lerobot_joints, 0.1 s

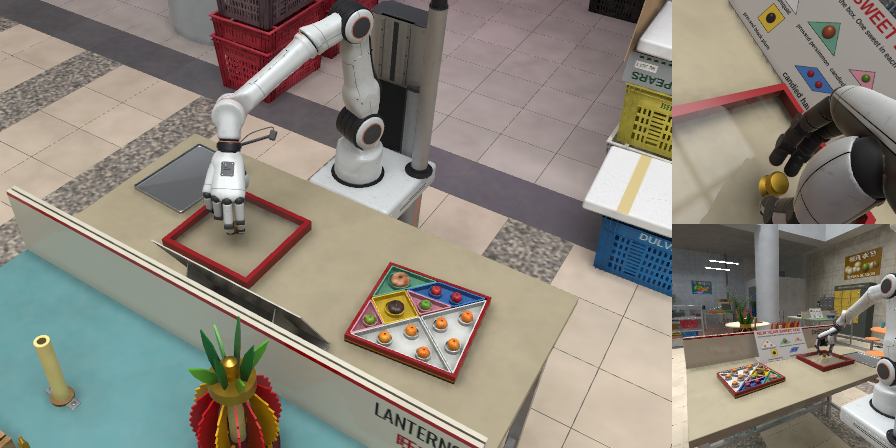R joints 21 2 116 27 54 -93, 564 -64 62, -1 -1 -100, 84 54 -1, 34, tips 21 38 176, 33 93 178, 8 92 178, -14 57 94, -31 55 84. Torso joints 342. Base. Camera 1650 963 1348, -63 -41 -66, -56 83 2
{"j1.pos": 20.7, "j2.pos": 2.2, "j3.pos": 116.1, "j4.pos": 27.2, "j5.pos": 53.8, "j6.pos": -92.9, "grip.pos": 25, "thumb_x.pos": 21.4, "thumb_y.pos": 37.8, "thumb_z.pos": 176.3, "index_x.pos": 33.5, "index_y.pos": 93.4, "index_z.pos": 178.1, "middle_x.pos": 8.5, "middle_y.pos": 92.1, "middle_z.pos": 177.8, "ring_x.pos": -14.1, "ring_y.pos": 57.1, "ring_z.pos": 93.8, "little_x.pos": -30.6, "little_y.pos": 55.4, "little_z.pos": 84.4, "t1.pos": 342.3, "forward.pos": 0.0, "left.pos": 0.0, "turn_left.pos": 0.0}

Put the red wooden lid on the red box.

{"j1.pos": 20.8, "j2.pos": 2.7, "j3.pos": 116.7, "j4.pos": 28.4, "j5.pos": 52.8, "j6.pos": -93.9, "grip.pos": 19, "thumb_x.pos": 21.2, "thumb_y.pos": 40.4, "thumb_z.pos": 176.3, "index_x.pos": 33.5, "index_y.pos": 88.3, "index_z.pos": 178.1, "middle_x.pos": 8.5, "middle_y.pos": 88.2, "middle_z.pos": 177.3, "ring_x.pos": -14.0, "ring_y.pos": 57.1, "ring_z.pos": 94.2, "little_x.pos": -30.4, "little_y.pos": 55.3, "little_z.pos": 84.7, "t1.pos": 342.3, "forward.pos": 0.0, "left.pos": 0.0, "turn_left.pos": 0.0}
